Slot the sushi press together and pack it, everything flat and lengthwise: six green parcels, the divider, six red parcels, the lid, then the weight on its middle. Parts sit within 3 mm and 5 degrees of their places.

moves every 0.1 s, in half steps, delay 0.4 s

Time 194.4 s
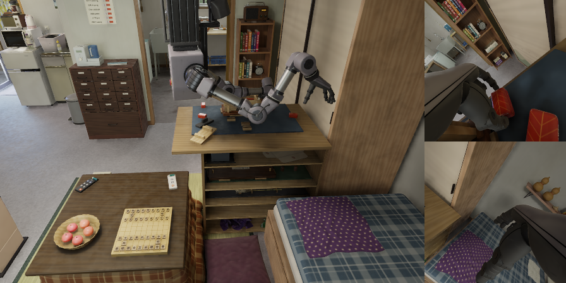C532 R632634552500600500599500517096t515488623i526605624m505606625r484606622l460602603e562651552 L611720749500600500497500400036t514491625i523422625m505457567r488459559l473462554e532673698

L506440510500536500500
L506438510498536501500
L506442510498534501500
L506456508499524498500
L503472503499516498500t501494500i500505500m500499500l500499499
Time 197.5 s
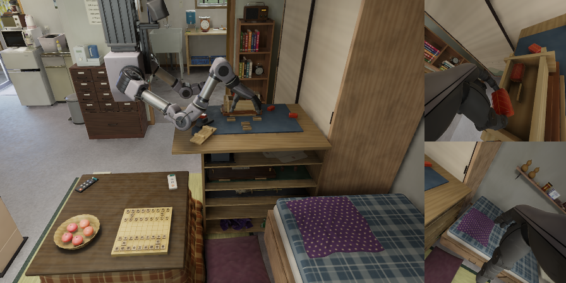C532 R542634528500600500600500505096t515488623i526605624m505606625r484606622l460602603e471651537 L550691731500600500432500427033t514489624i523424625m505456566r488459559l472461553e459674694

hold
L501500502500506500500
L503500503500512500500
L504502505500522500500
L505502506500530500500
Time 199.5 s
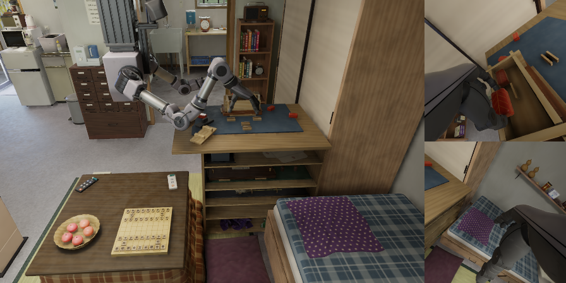C532 R540634528500600500600500504096t515488623i526605624m505606625r484606622l460602603e471651537 L551693735500600501402500483033t514488624i523424625m505456566r488459559l472461553e456673708

L500536500
L500516500
L500506500
hold
hold
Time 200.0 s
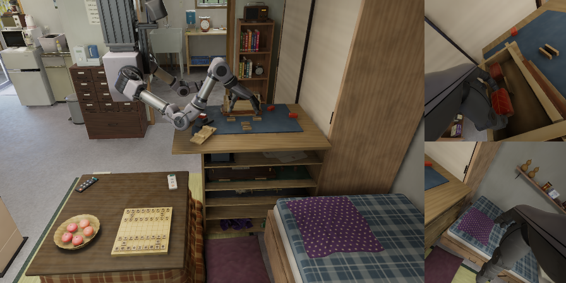C532 R540634528500600500600500504096t515488623i526605624m505606625r484606622l460602603e471651537 L551704735500600499402500482033t514488624i523424625m505456566r488459559l472461553e453676707

L500498500
hold
Lt502495500
L501498502
hold
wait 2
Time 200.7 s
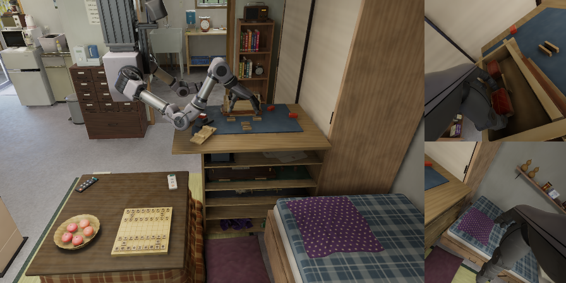C532 R540634528500600500600500504096t515488623i526605624m505606625r484606622l460602603e471651537 L551706735500600499402500482033t514488624i523424625m505456566r488459559l472461553e453676707

L500500500t500496500i500504500
L500502500t500499500i500501500
Lt500501500i500499500
hold
Lt500501500i500499500
Lt500501500i500499500
Lt500503500i500497500
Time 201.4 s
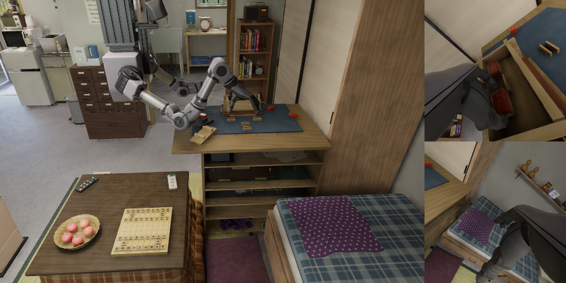C532 R540634528500600500600500504096t515488623i526605624m505606625r484606622l460602603e471651537 L552706735500600499402500482034t515489624i523423626m505456566r488459559l472461553e453676707

L500498500501500502500t500506500i501492500m500500502r500500502l500501502
L504494502500502513500t500507500i501491500m500501505r500501504l500501504
L507488502498504525500t500504500m500501505r500501505l500501504
L510486502499504533500t500501500m500500505r500501504l500501503
L506490500499502530500t500499500m500500503l500501502
L504492499498500520500m500500502r500500502
Ll500500501
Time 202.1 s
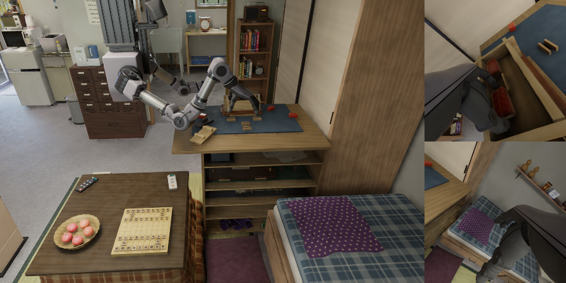C532 R540634528500600500600500504096t515488623i526605624m505606625r484606622l460602603e471651537 L552706735494600499402493483046t515497624i524413626m505456570r489460562l473462556e455674707

hold
hold
L500500500
hold
hold
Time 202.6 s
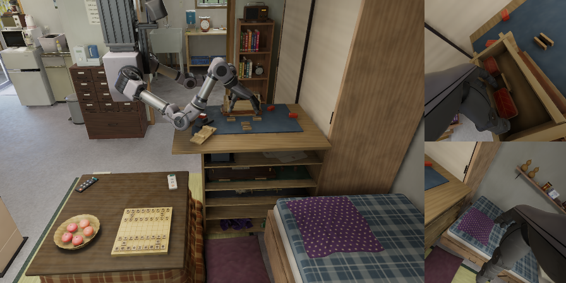C532 R540634528500600500600500504096t515488623i526605624m505606625r484606622l460602603e471651537 L552703735476597498404476484047t515496624i524412626m505457574r489460566l473463559e466661705

L500502500
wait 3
L502502499502500506500t500497500i500504500
L502502499502500512500t500493500i499507500
L500498497t500490500i499510500
L494500500t500490500i499505500
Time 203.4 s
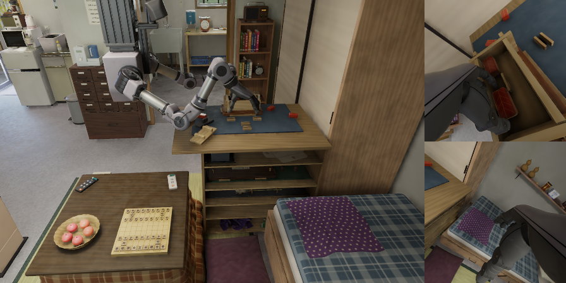C532 R540634528500600500600500504096t515488623i526605624m505606625r484606622l460602603e471651537 L552704735476597498404476484047t515496624i524412626m505457574r489460566l473463559e466661705

L492504499t500497500i499505500
L494500500t500499500
L494502500t500499500i500501500
L493502501t500501500i500501500
L491502502t500496500i499506499m500500499r500500498l500500499
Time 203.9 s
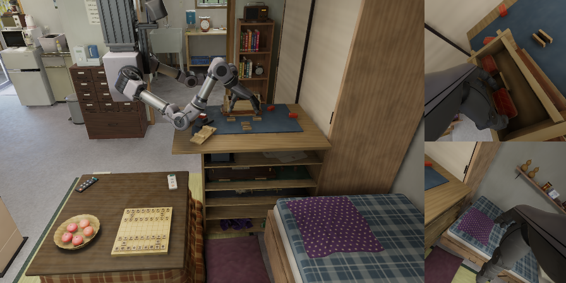C532 R540634528500600500600500504096t515488623i526605624m505606625r484606622l460602603e471651537 L552704735471596499406471484033t515487624i523421626m505457574r489460566l473463559e468658704

L490500501t500496500i499507499m500500497r500500497l500500497
L492500499t500495499r500500497
L492500499t500501500i500497501m500500502r500500502l500500501
L493500501t500502500m500500503l500500503
L494500500
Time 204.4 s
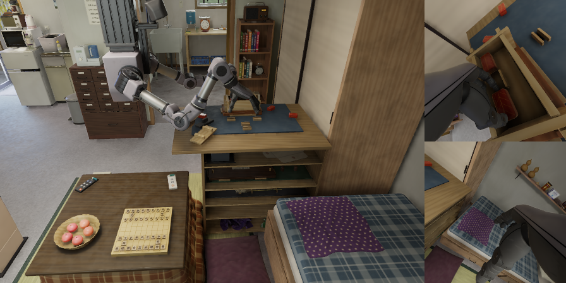C532 R540634528500600500600500504096t515488623i526605624m505606625r484606622l460602603e471651537 L550704735471596499406471484031t515486624i523423626m505457574r489460566l473463559e466661705

Li500498500
hold
hold
L500500500
L500498500t500501500i500499500
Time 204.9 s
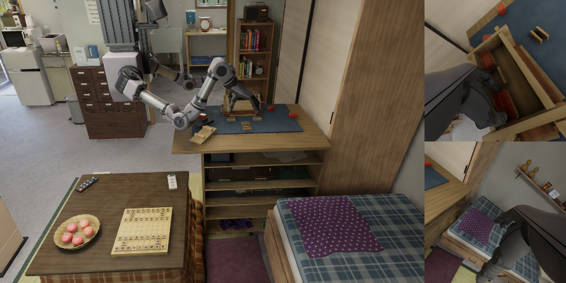C532 R540634528500600500600500504096t515488623i526605624m505606625r484606622l460602603e471651537 L548704735471596499406471484028t515484624i523424626m505457574r489460566l473463559e464663705

L510488499t500505500i500495500
L518472500t500508500i501492500
L517442501500502500500t500511500i501490500
L503420503500506500500t500511500i501490500
L480426507500518497500
L460450508499530496500
L448478510498536494500
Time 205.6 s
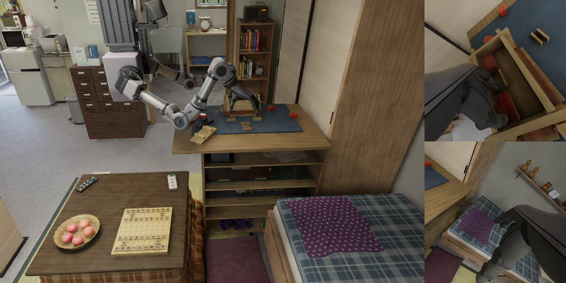C532 R540634528500600500600500504096t515488623i526605624m505606625r484606622l460602603e471651537 L550701735471596499406471484035t515488624i524419626m505456574r489460566l473462560e466661705

L448496513498536494500
L447510511498536494500
L448518510498536494500
L447522511496536495500
L449524511496536495500
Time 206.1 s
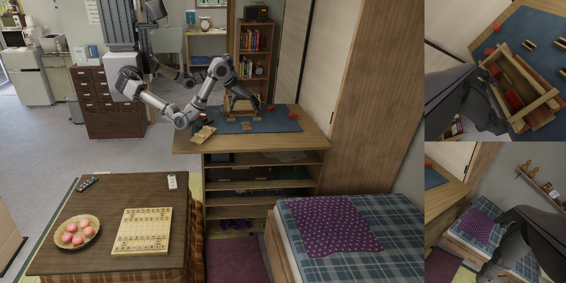C532 R540634528500600500600500504096t515488623i526605624m505606625r484606622l460602603e471651537 L545686736474597504403474499051t515499624i524409626m505456574r489460566l473462560e463663710

L448528513495536494500
L447530511495536494500
L448530513493536495500
L448532513493536495500
L448532513493536495500
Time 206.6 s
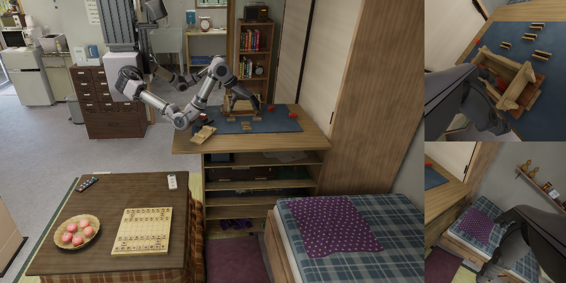C532 R540634528500600500600500504096t515488623i526605624m505606625r484606622l460602603e471651537 L530690740483598510408481535051t515499624i525409626m505456574r489460566l473462560e448672723

L446532514495536497500
L451530513495534497500
L449532514492536496500
L448530513493536498500
L451530513493536498500
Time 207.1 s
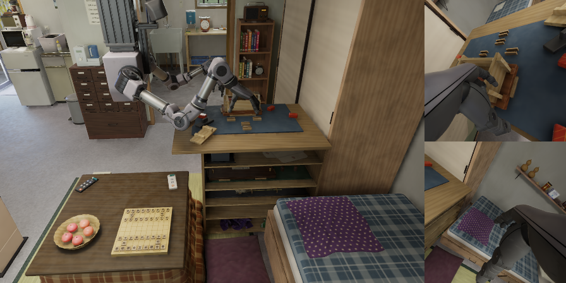C532 R540634528500600500600500504096t515488623i526605624m505606625r484606622l460602603e471651537 L516699743492599510425487565051t515499624i525409626m505456574r489460566l473462560e430674737

L449530511493536498500
L449530514493536498500
L451528513493534498500
L455528512492532499500
L467522510494524500500
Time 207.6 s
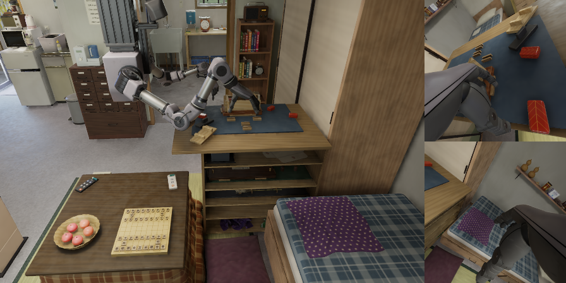C532 R540634528500600500600500504096t515488623i526605624m505606625r484606622l460602603e471651537 L502707746498600506451493587051t515499624i525409626m505456574r489460566l473462560e417670747

L477514507497516500500
L488506502498508501500
hold
hold
hold
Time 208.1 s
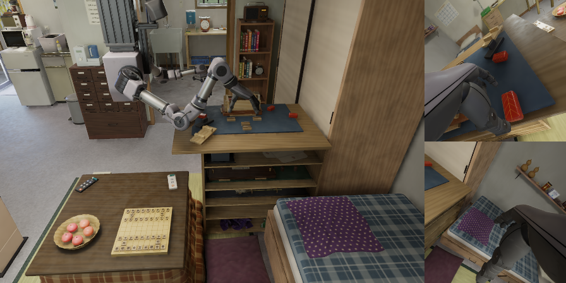C532 R540634528500600500600500504096t515488623i526605624m505606625r484606622l460602603e471651537 L490714749501600500479500598051t515499624i525409626m505456574r489460566l473462560e411667752

L501518502501504502500t500498500i500501500
L501534502503508500500t500494500i499504500
L500534497
L498522501t500495500i500504500
L500510500500500500500t500495500i500504500
